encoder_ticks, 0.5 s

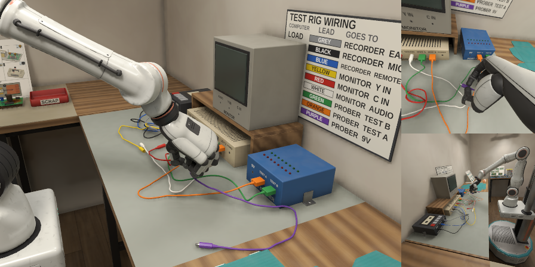R joints 18 -9 129 7 37 -2, 527 -67 66, -1 36 -93, 85 -49 -19, 0, tips 25 54 154, 26 78 157, 9 64 89, -14 61 80, -32 59 73. Torso joints 404. Base. Camera 213 -801 519, 39 83 -40, 91 -42 0
2252,1949,3511,2128,2468,2028,0,25,54,154,26,78,157,9,64,89,-14,61,80,-32,59,73,404,0,0,2048

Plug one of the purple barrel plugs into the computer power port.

2114,1939,3522,1782,2458,2653,0,28,77,140,31,55,141,9,64,89,-15,61,79,-31,59,73,404,0,0,2048
